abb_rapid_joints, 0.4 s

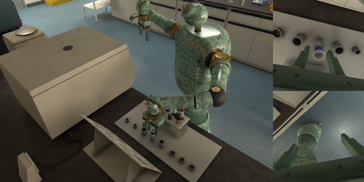R joints 129 58 -79 122 -111 144 -164, 328 -248 361, 0 0 -100, 0 -100 0, 110. L joints 102 53 -105 86 122 -94 85, 531 348 93, -1 0 -100, 42 -91 0, 44. Torso joints 320. Base. Camera 850 1004 990, -26 -72 -64, -93 36 -3
T_ROB_R: MoveAbsJ [128.6,58.3,-78.8,122.4,-111.2,144.1,-164.5], vmax, fine, tool0;
T_ROB_R: g_MoveTo 110.0;
T_ROB_L: MoveAbsJ [101.8,53.4,-104.7,86.3,121.8,-94.4,85.4], vmax, fine, tool0;
T_ROB_L: g_MoveTo 43.6;
Set_torso [319.7];
Set_base [0.0,0.0,0.0];

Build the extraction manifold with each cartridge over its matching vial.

T_ROB_L: MoveAbsJ [101.1,53.5,-104.6,86.5,120.7,-93.3,85.1], vmax, fine, tool0;
